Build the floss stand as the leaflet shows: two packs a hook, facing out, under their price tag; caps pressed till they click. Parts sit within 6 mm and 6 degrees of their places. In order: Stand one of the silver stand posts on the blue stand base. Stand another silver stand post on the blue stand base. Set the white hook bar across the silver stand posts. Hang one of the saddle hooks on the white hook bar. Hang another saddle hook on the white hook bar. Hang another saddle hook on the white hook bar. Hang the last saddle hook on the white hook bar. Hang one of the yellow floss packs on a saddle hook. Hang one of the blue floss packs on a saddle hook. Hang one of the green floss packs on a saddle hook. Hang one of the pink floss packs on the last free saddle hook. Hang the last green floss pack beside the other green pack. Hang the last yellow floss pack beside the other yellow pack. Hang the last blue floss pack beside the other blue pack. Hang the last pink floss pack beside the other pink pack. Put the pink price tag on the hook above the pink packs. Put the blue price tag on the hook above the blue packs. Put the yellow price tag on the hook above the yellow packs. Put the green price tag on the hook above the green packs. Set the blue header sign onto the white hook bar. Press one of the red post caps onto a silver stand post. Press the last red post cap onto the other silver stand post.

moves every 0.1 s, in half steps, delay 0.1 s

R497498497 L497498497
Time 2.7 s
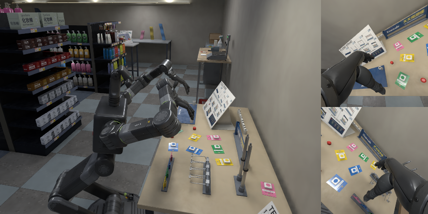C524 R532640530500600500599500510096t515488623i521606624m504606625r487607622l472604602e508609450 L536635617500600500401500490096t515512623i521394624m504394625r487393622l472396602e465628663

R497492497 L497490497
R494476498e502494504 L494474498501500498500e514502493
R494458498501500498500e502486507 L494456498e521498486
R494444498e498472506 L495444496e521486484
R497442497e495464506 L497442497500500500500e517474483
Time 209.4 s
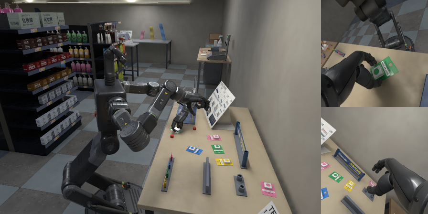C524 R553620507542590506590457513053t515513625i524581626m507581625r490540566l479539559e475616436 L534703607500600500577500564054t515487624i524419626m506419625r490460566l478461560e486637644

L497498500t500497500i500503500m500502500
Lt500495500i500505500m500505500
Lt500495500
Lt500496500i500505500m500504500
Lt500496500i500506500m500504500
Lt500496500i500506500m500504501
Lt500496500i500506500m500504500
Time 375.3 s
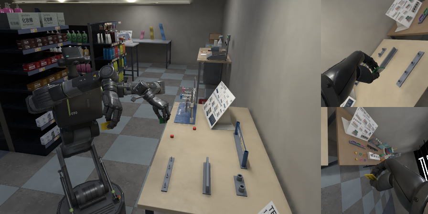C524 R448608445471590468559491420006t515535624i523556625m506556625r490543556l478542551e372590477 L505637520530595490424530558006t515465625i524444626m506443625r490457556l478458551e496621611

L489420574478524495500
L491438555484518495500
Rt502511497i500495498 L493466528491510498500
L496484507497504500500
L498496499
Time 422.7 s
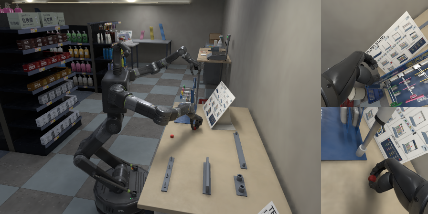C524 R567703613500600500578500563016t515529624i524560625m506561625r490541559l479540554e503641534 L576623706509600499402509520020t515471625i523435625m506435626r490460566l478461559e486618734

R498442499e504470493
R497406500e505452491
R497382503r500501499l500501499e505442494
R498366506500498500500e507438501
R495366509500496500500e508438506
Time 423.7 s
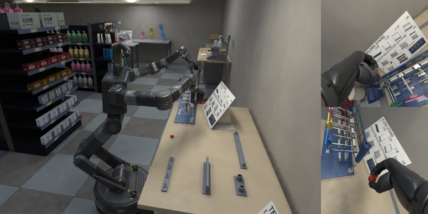C524 R567649616501600500575500566017t515529624i524560625m506561625r490542556l478541551e505616535 L576623706509600499402509520020t515471625i523435625m506435626r490460566l478461559e486618734

R492372522500492500500e507440545
R487402557499478502500e512456564
R482436591500464500500e518470582
R480476600500462500500
R484490583500468500500
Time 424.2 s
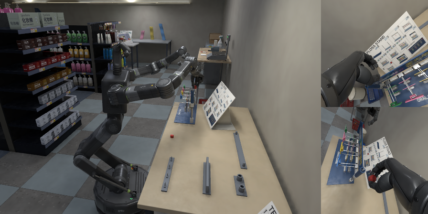C524 R564624630500600500561500579017t515529624i524560625m506560625r490542556l478541551e508603548 L576622706509600499402509520020t515471625i523435625m506435626r490460566l478461559e486618734

R489500548500482500500
hold
hold
R497498495t501522492r500501499
hold
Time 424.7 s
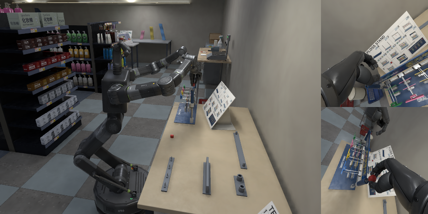C524 R563624639500600500552500585016t515529624i524560625m506560625r490542556l478541551e510603558 L576623706509600499402509520020t515471625i523435625m506435626r490460566l478461559e486618734

R498506499502500501500
R497520497
R495528496500500503500
R497524495500500503500
R498516496
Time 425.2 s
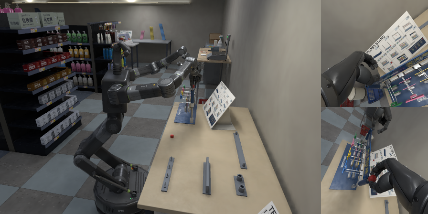C524 R562628639499600500552501585016t515529624i524560625m506561625r490543556l478541551e510605557 L576623706509600499402509520020t515471625i523435625m506435626r490460566l478461559e485618734

hold
hold
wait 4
R497498495
hold
hold
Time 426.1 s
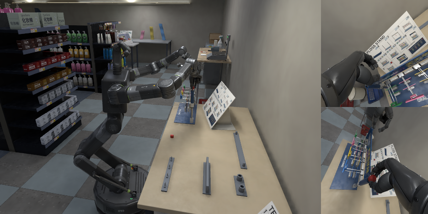C524 R562630639498600500552501585016t515529624i524560625m506561625r490543556l478541551e510606556 L576623706509600499402509520020t515471625i523435625m506435626r490460566l478461559e485618734

hold
hold
R497500500499500502500
R497502500
R497502500
R498504499
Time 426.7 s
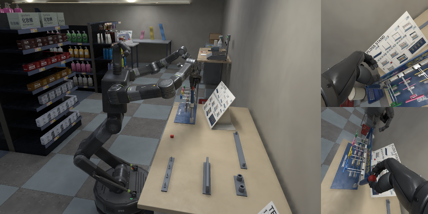C524 R562630639497600500552502585016t515529624i524560625m506561625r490543556l478541551e510607557 L576623706509600499402509520020t515471625i523435625m506435626r490460566l478461559e485618734

R498506499
R497508497
R497508497
R497508497
hold
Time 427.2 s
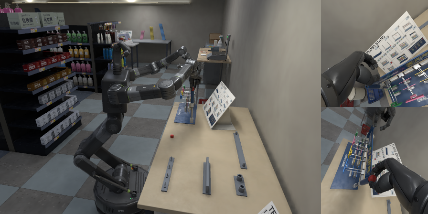C524 R562633639497600500552502585016t515529624i524560625m506561625r490543556l478541551e510608556 L576623706509600499402509520020t515471625i523435625m506435626r490460566l478461559e486618734

hold
hold
R497504497t503531488i497484494m499485493
R497510497t504533487m499484492
R498514496t504534486i497482493m499483492
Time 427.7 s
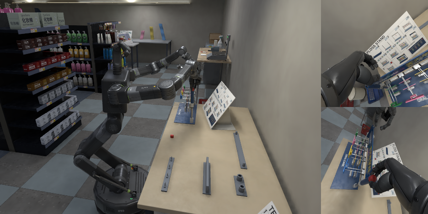C524 R562633639498600500552501585016t514529624i523560625m506560625r490543556l478541551e510608556 L576623706509600499402509520020t515471625i523435625m506435626r490460566l478461559e485618734

R498518496
R500524497
R500528497
R500528497
hold
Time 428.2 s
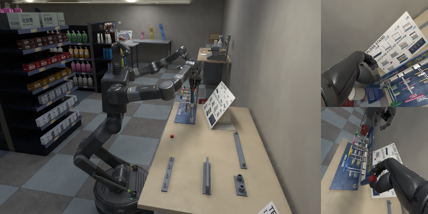C524 R562634639499600501552500585015t513529624i523559625m505560624r490543556l478541551e511609556 L576622706509600499402509520020t515471625i523435625m506435626r490460566l478461559e486618734

hold
R498512496t505530489i498485495m500486494
R498498496t504526491i498487496m501488495e499490502
R498496496t504524492i498488496m501489496
Rt503522493i498489496m500490496
Rt502521493
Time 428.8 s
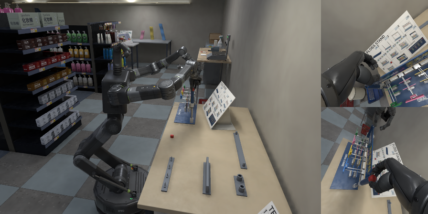C524 R562634639497600500552502585016t515529624i523560626m506560625r490543556l478541551e510608556 L576623706509600499402509520020t515471625i523435625m506435626r490460566l478461559e486618734

Rt502520494m499490496
R497498497i499490496m500491496
Rt501510497i499495498m500495498
Rt500501500i499500500m501500500
Rt500499500i499501500m500501500
Rt500499500i500502500m500502500
Rt500498500i500502500m499502500
Rt500498500i500503500m500502500
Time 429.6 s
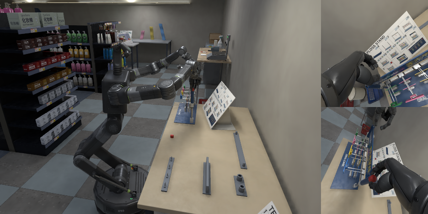C524 R562634639497600500552502585021t514526624i523563626m505563626r490543556l478541551e510608556 L576623706509600499402509520020t515471625i523435625m506435626r490460566l478461559e486618734

Rt501493500i500510500m500510500r500499504l500499501
Rt501491500i500512500m501512500l501498505
Rt501494500r500498507l500499504
Rl500499503
Rr500500503l500500502
Rr500500502
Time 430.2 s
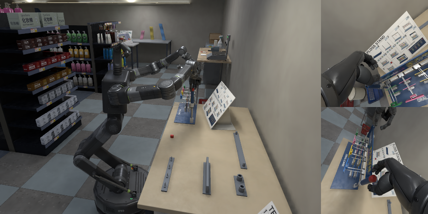C524 R562634639497600500552502585042t515518624i523575626m506575626r490541562l478540555e510608556 L576623706509600499402509520020t515471625i523435625m506435626r490460566l478461559e486618734

R497486497r500500502l501500502 L483498483500502500500t500506500i500495500m500494500
R498468499 L459498459502506501500t500511500i500490500m500489500
R498446499r500500502l500500502 L431496433502510501500e481508520
R500432497 L410496414500512503500e481506520
R498430496 L401498403500514503500
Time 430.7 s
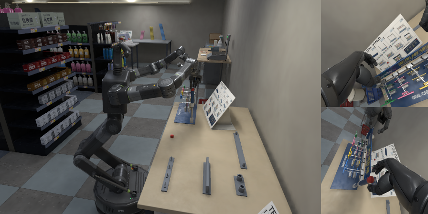C524 R562628639497600500552502585042t515518624i523575626m506575626r490541565l479540558e510605558 L569623699509600499403509524038t515480625i523427625m506426626r490460566l478461559e484619736

R498444499 L400500401500514503500
R500460497l501499501 L404498396500516503500
R500480497 L408498394500520503500
L412498389500522503500
L415498386502524504500e528486469
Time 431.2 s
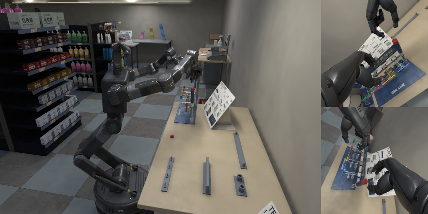C524 R562616639497600500552502585042t515518624i523575626m506575626r490541566l479539560e509599562 L545623674508600499407508537042t515482625i523425625m506424626r490460566l478461559e482620737

L417498383502526504500
L421498381502526504500
L427498381500528503500
L429498378500530503500
L434508379502530504500
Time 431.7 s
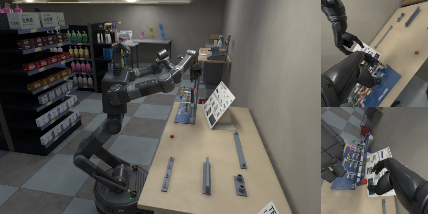C524 R562616639497600500552502585042t515518624i523575626m506575626r490541566l479539560e509599562 L525623645505600499418505556042t515482625i523425625m506424626r490460566l478461559e492617726

L439522378502530504500
L453542381500530503500
L467564388500526503500
L484586402500522503500
L500606418500518503500
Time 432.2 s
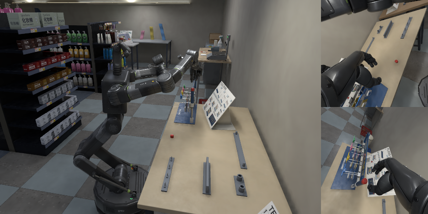C524 R563616639497600500552502585042t515518624i523575626m506575626r490541566l479539560e509599562 L512631615502600500435502576042t515482625i523425625m506424626r490460566l478461559e502618704

L513614433499514502500e506566464
L522620441500510500500
L526622446498510499500
L527624448498510499500
L529626449500510500500
